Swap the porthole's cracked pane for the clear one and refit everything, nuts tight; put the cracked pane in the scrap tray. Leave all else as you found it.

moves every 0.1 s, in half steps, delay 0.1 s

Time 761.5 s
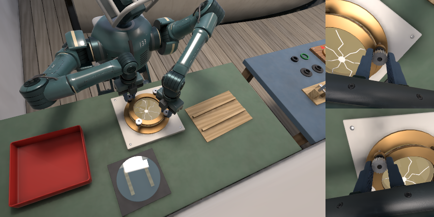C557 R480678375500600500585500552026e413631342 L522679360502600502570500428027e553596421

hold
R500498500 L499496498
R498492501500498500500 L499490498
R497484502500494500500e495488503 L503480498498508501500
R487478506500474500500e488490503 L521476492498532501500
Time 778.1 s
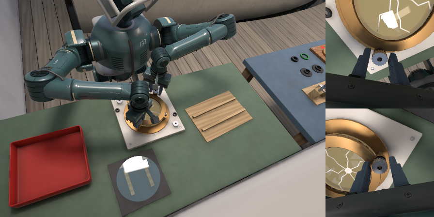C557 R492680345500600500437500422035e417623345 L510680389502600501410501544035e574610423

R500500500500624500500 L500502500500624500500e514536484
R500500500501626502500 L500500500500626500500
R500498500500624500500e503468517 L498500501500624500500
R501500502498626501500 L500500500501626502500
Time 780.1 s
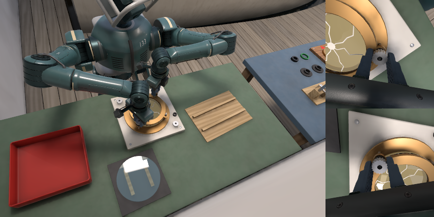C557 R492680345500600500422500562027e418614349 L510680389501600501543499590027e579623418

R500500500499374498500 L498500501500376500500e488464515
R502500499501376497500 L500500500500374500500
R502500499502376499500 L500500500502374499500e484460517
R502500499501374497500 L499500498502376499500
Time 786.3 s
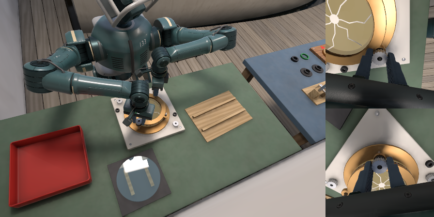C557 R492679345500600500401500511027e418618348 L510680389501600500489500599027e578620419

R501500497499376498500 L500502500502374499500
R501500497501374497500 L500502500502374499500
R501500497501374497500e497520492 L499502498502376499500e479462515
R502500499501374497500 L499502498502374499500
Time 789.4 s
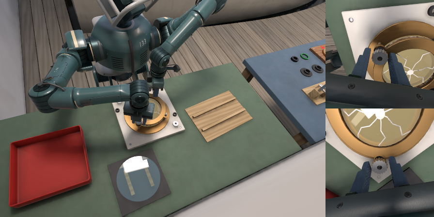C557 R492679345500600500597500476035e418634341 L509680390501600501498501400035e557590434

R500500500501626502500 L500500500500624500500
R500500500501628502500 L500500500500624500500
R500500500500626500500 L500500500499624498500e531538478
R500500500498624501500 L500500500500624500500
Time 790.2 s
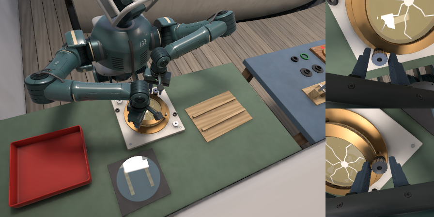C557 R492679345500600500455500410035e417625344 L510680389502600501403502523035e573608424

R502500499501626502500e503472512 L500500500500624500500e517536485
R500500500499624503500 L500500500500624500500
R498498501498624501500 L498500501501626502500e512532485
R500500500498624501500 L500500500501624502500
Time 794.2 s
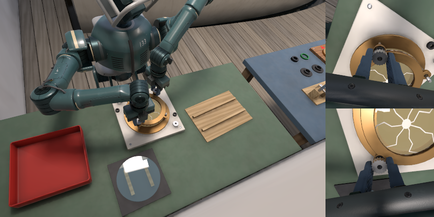C557 R492679345500600500587500550026e418637340 L510680390502600501568500427027e546584439

hold
hold
R500490500 L500490500
R498482497500506500500 L500482504498504501500
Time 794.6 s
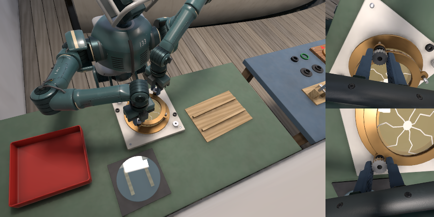C557 R492678345500600500586500552026e418637340 L510679390502600502570500428027e546583439

R492476479500528500500 L509476522498516501500
R485478460498552501500 L519480545500530500500
R478494445498570501500 L524498558502540499500
R479516443500574500500 L524520558502540499500e564526524
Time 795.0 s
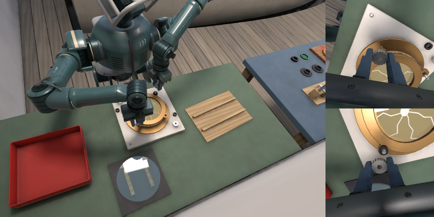C557 R490674340500600500596500529026e417635341 L512675395501600500559500419027e551584445

R484544458500554500500e480514498 L517546539502528499500e548526494
R492564479500528500500e485522495 L509564518500514500500e517514471
R496568493e491526494 L501566506e489502460
R499564498 L499558503e483500461
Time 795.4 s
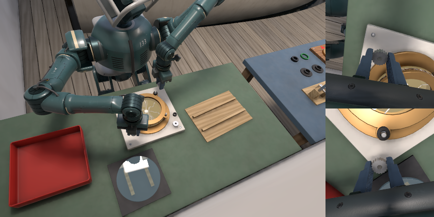C557 R487683332500600500600500496026e413637340 L515685402501600501544500410027e559588446

R500552500 L500548500e483502466
R501542502 L500540500e484502470
R500528500 L499526498500500500500e487502480
R500516500 L500514500e493502488
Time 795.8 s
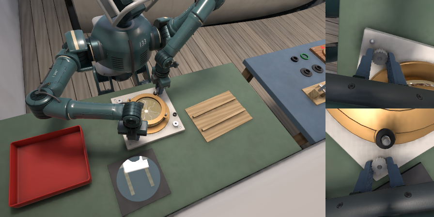C557 R487694332500600500600500497026e412642340 L515694403501600501544500410027e556588438

R500506500 L500506500e497500495
hold
hold
L500500500
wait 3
R500502500500502500510 L500500500500500500510
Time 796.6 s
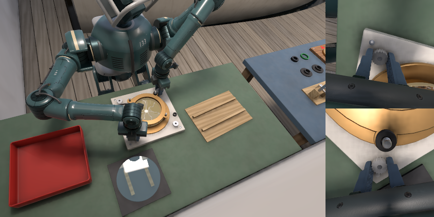C557 R487695332500600500600500497026e412643339 L515695402501600501544500410027e555588437

R500502500500502500509 L500500500500500500508
R500502500500500500500
R500500500 L500502500
R500498500 L500500500
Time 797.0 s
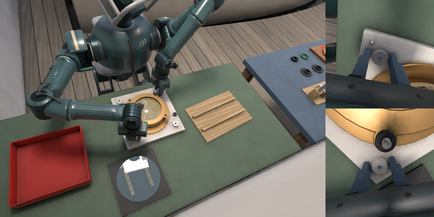C557 R487695332500600500600500496035e412643339 L515695402501600501544500410035e555588437

R500486500 L500488500
R500468500 L500468500
R501442502 L501442497
R503420505 L499422494
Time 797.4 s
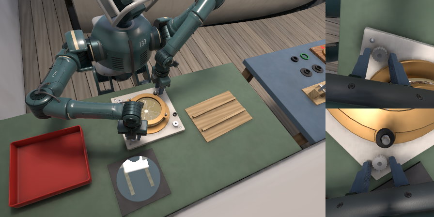C557 R487691332500600500600500496035e412642340 L515691402501600501544500410035e556588439

R510420524 L490420476
R517434546 L481436455
R520468556 L476470442
R521498553 L477502444
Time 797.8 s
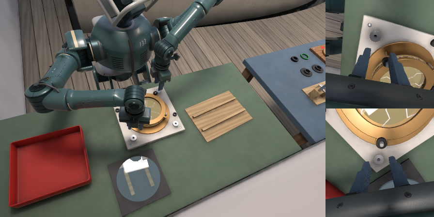C557 R489676339501600500600499496035e415635341 L512677396501600501544500410035e558587445

R516524537 L484526463
R509536518 L492534484
R503532505 L498530497
R500520500 L500520500
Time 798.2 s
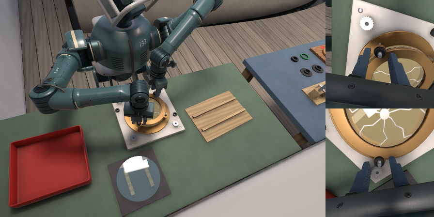C557 R492681345500600500600500496035e418635341 L510681390502600501544500410035e553588436

R499508498 L500510500
hold
R500500500
hold
R500500500500500500477 L500502500500500500478
R498500501 L501500502
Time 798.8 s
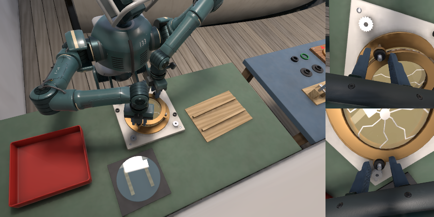C557 R492682345500600500600500496035e418637340 L510683390502600501544500410035e553588434

R498498501
L501498502
hold
R500492500 L500492500
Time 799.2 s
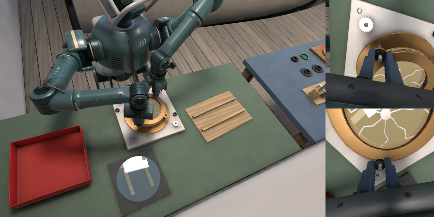C557 R492682345500600500600500496019e418637340 L510683390502600501544500410019e553588434

R500484500 L500484500
R501470502500500500490 L500470500500500500490
R498458501e501474506 L501458502
R491460496 L511460503
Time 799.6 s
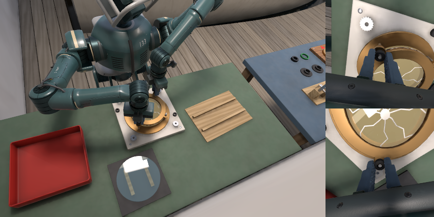C557 R492679345500600500600500496018e418635341 L510680390502600501544500410019e554587436

R479472492 L524472504
R453494482 L549494510
R431510477 L569512516e567534529
R435536479 L565536514e567540513
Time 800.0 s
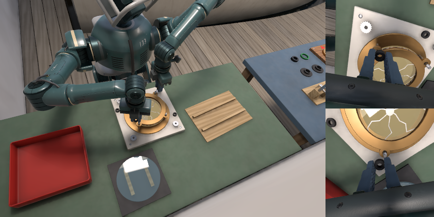C557 R487673343500600500600500496018e413633342 L515674391501600501544500410019e558588442

R457558484 L546558509
R479570492 L523570502
R491568496 L507570500
R500558500 L500558500
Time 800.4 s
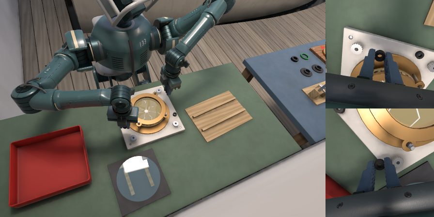C557 R477683340500600500600500496018e403639341 L524684393501600501544501410019e568594442

R502546499 L500544500
R500532500 L500530500
R500518500 L500518500
R501508502 L500510500
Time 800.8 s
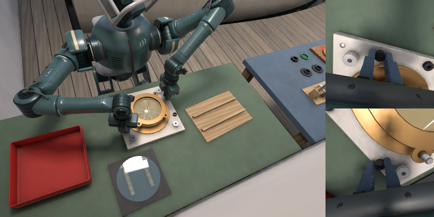C557 R477693340500600500600500496018e402644341 L525694393501600501544501410019e566595436

hold
R500500500
hold
R500500500500500500517 L500500500500500500516
hold
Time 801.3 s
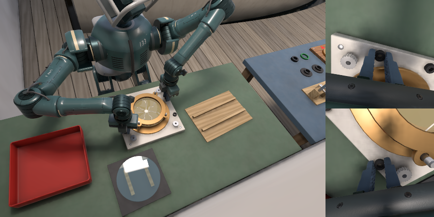C557 R477695340500600500600500496018e402644341 L525695393501600501544500410019e566596435

R500498500 L500498500
hold
hold
R500488500e501486502 L500488500
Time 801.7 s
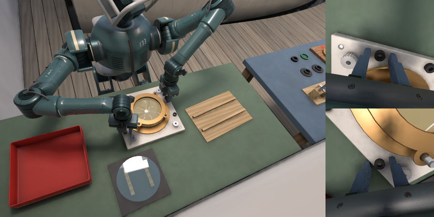C557 R477694340500600500600500496035e402644341 L525695393501600501544500410035e566596435

R500472500 L500472500
R503450508496494500500 L499452498501510497500
R504432518491488501500 L496438493502524496500
R513430539483474499500 L494438483502552492500
